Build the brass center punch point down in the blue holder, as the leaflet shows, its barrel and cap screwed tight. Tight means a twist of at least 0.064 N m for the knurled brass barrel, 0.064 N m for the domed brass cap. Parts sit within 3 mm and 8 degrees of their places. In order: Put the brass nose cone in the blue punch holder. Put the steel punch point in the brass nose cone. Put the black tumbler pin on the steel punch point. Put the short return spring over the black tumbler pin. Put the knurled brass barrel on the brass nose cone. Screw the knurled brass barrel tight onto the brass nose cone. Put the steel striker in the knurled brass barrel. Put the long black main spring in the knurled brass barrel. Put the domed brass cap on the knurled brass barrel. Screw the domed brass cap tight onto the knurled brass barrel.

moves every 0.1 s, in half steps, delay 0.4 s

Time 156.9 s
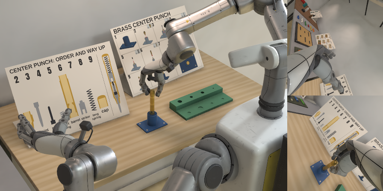C533 R508732618502600501408502539022t515531635i526570635m507569635r489544571e607646631 L435679505478492597597487521104t509510633i525388635m506387635r489387631e481751413

hold
hold
Rt501504500i500498500m500497500
R502500501499502502500t501506500i500496500m500495500
Rt501506500i500496500m500495500
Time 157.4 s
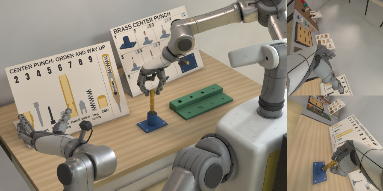C533 R508732619501600501400501501022t515531635i526570635m507569635r489544571e614659639 L434679505478493597597487521104t509510633i525388635m506387635r489387631e481751413

Rt501505500i500496500m500495500
R504498500500502500500t500501500i499500500m500499500
R504498500500504500500t501512496i499495498m500496498r500500499
R503498499500512500500t502521492i498491497m499492496r500500497
R503498497500526500500t502522491i499490496m499491495e483460478
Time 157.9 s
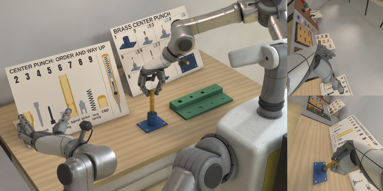C533 R508732619500600500400500501014t516536635i526567635m507565635r489544571e614660639 L435679505478493597597487521104t509510633i525388635m506387635r489387631e481751413

R503498497500552500500t501519493i498488496m499492496r500500497
R502498496501574498500t501518494i498487496r500500497
R502498496501592498500t501519492i497486495r500500497
R501498498503604499500t501520492r500500497
R500498500503612499500t501519493i498487496m500495498r500501497e398448423
